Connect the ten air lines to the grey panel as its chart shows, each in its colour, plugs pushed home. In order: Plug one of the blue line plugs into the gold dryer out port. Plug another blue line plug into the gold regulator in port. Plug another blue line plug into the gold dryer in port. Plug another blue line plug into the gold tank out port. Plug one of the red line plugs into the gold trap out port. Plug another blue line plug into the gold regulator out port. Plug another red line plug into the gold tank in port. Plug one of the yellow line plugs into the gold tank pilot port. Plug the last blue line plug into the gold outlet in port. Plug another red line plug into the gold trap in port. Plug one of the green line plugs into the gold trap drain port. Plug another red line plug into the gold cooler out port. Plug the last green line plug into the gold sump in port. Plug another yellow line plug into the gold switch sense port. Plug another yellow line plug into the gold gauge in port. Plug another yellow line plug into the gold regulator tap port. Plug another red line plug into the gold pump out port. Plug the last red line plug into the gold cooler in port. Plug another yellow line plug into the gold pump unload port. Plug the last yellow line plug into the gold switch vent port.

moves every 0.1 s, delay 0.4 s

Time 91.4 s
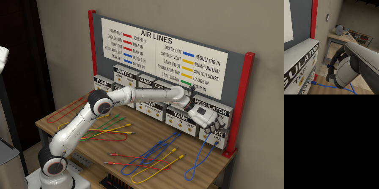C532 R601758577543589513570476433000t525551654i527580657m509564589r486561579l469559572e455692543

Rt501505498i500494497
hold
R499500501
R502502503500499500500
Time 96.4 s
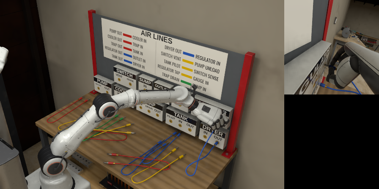C532 R608759587543588518576475441000t524551654i526580656m509564589r486561579l469559572e460699545

R501498503i504483490
R502497505t505520490i504481489
R504498508
R505500508
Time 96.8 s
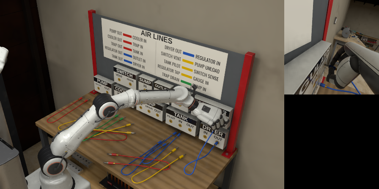C532 R608759587543588518576475441000t524551654i526579656m509564589r486561579l469559572e460699545

R504499508
R506498509
R506499509t504519491
R505501509
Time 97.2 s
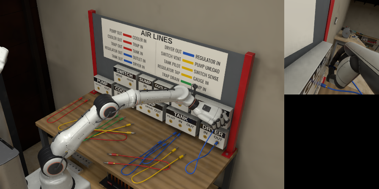C532 R609759588543589518576475441000t524551654i526579657m509564589r486561579l469559572e461701546

R503501506
hold
hold
hold
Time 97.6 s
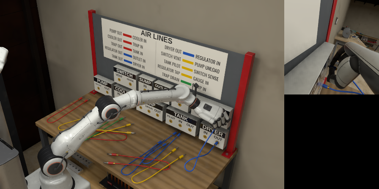C532 R610759590543589518576475440000t522551654i526579657m509564589r486561579l469559572e463704548

R500499501t504517492i503483490
R499498500t502508497i502492496
Rt498500500i498500500
Rt496500499i495501499
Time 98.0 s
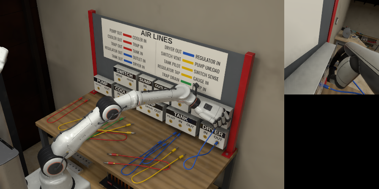C532 R611759591543588518576475440000t522551654i526579657m509564589r486561579l469559572e463705548

Rt499498500i498502500
Rt500498500i499503500
Rt500496500i499505500
Rt501494500i498510500m500498507r500498506l501498505
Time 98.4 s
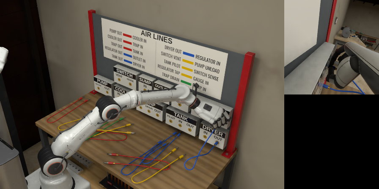C532 R611759590544588518576475440000t523551654i528579657m509564589r486561579l469559572e463704548

Rt502496500i499510500m500497510r500498505l500498504
R499499499i499508501m500498512r500497509l501497508
Ri499505501m500500509r500499506l500499505
R493494494t501496500i499507500m500501506r500500505l501500504
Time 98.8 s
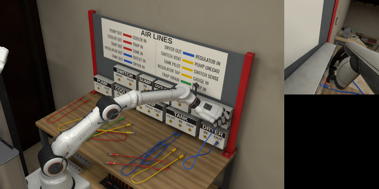C532 R611759591543588518576475440004t522548654i526582656m509564589r486561579l469559572e463704548

R486488489500501501500i499505500r500500503l501500502
R473487490501502502500i500500499r500500503l501500502
R460495495503503503500t500498501i500497500m500500501l500500502
R454505503504503504500r500499502l500500502
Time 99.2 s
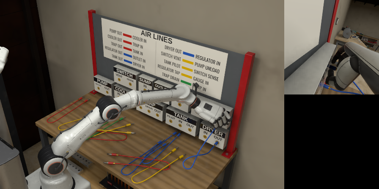C532 R611759591543588518576475441012t524544654i524593657m509561602r486558589l469556580e463704548

R454513511504503504500l500499502
R456521517504502505500i500499500
R458524520503501505500
R460525521503501504500l501500500
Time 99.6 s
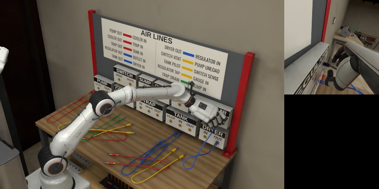C532 R600755587542589519575477438018t524540654i524595656m509562605r486558592l470556583e454693544

R461525522503500504500
R462526522502500504500
R463527522502500504500
R463529523502500504500
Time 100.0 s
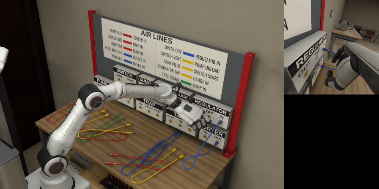C532 R581763594538589523574485435018t524539655i524594656m509562605r486557593l469555584e444685544

R463529523503500504500
R464529522503500504500
R466529521502500503500
R467532521502501503500
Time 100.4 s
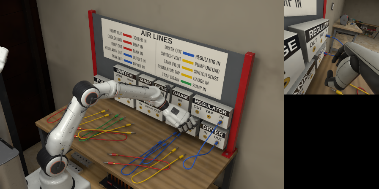C532 R565774603535590526574490434018t524539655i524594656m509562605r486557593l470556584e439683546

R469534520502501503500
R477531514502501503500
R486525508
R494514502
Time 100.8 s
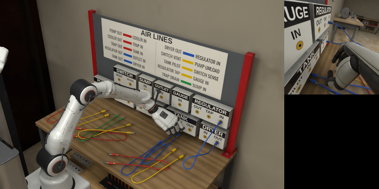C532 R549787613532590529574496433018t524539655i524594656m509562605r486557593l470556584e435683551

R498504500500500501500
hold
hold
hold
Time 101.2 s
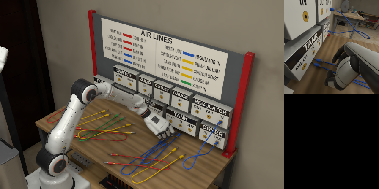C532 R539801620530591530572499431018t524539655i524594656m509562605r486557593l470556584e436686557

hold
hold
R500499499
hold
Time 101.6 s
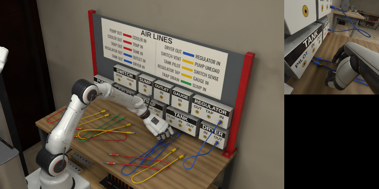C532 R538802620529591530572500431018t524539655i524594656m509562605r486557593l470556584e436686557

hold
R506504500t500501500i500498500
R513508501500501500500t500505500i500495500
R513511501500502500500
R509511500501502500500i500496500
R506512499t500498500i500499500
R504512499t501502498i501495498m500500499r500500499l500500499
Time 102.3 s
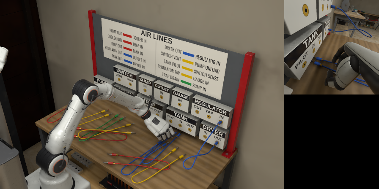C532 R540804620529591530572500431017t524540655i524593656m509562605r486557593l470556584e437687557

R501511500t500500499i500499500m499500500r500500501l500500501
R499509499t500503499i500497499r499500500l501500500
R499505499t500501501i500502501m500500501r500500501l500500501
hold
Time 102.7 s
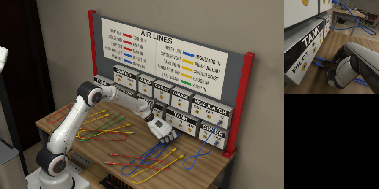C532 R544809620529591530571501429011t524544655i525589657m509562605r486557593l470556584e441692560

hold
Ri499502501
hold
Rt500501500i499501501
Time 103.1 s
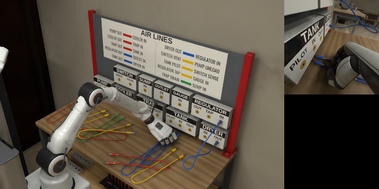C532 R545812621529591530571500430008t525545654i525587656m509562605r486557594l470555585e442693561

Rt500505500i500496501
hold
Rt500504500i501495500
Rt500503500i501495500
